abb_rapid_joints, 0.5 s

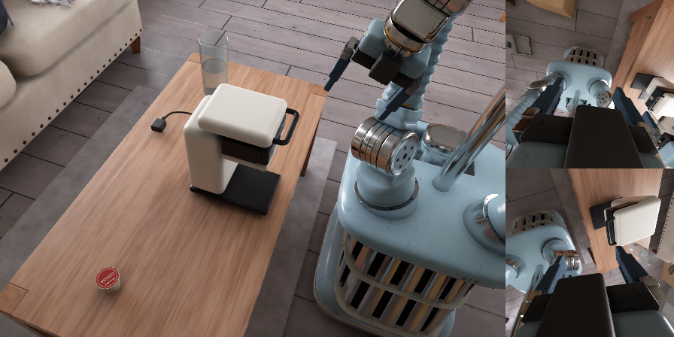R joints 32 -36 29 103 -19 108 -9, 194 -305 916, -9 -24 -97, -6 -97 24, 94. L joints -75 24 -28 58 -2 115 47, 310 -41 975, 0 0 -100, 0 -100 0, 94. Torso joints 255. Camera 710 -335 1312, -60 -17 -78, -33 94 5
T_ROB_R: MoveAbsJ [32.3,-35.7,28.7,103.3,-18.9,108.3,-9.3], vmax, fine, tool0;
T_ROB_R: g_MoveTo 94.0;
T_ROB_L: MoveAbsJ [-74.8,24.2,-28.2,58.0,-2.5,115.2,46.6], vmax, fine, tool0;
T_ROB_L: g_MoveTo 94.0;
Set_torso [254.8];

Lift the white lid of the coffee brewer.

T_ROB_R: MoveAbsJ [7.9,-42.9,18.5,126.4,-37.6,101.5,2.2], vmax, fine, tool0;
T_ROB_L: MoveAbsJ [-74.8,24.2,-28.2,58.1,-2.5,115.2,46.6], vmax, fine, tool0;
